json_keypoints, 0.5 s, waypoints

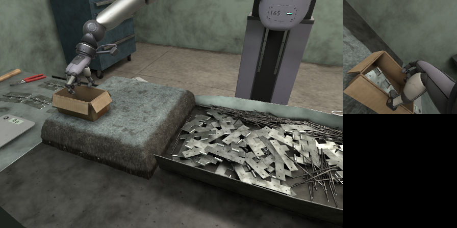R 554 -557 171, 9 -1 -100, 99 -12 9, 35, tips 13 7 93, 13 72 94, 5 37 62, -8 34 55. Camera 1054 -22 518, -77 -33 -55, -39 92 0
{"arm": {"points": [544.0, -555.4, 290.2, 527.4, -553.5, 168.3, 581.5, -559.9, 173.1], "thumb": [13.0, 7.0, 93.0], "index": [12.7, 71.8, 93.8], "middle": [5.3, 36.6, 62.0], "ring": [-8.4, 34.2, 55.1]}}

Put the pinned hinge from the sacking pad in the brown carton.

{"arm": {"points": [544.1, -554.5, 363.0, 520.0, -551.7, 240.5, 588.9, -559.8, 246.5], "thumb": [13.0, -3.7, 104.2], "index": [12.4, 83.9, 104.9], "middle": [5.3, 36.7, 61.3], "ring": [-8.4, 34.3, 54.6]}}
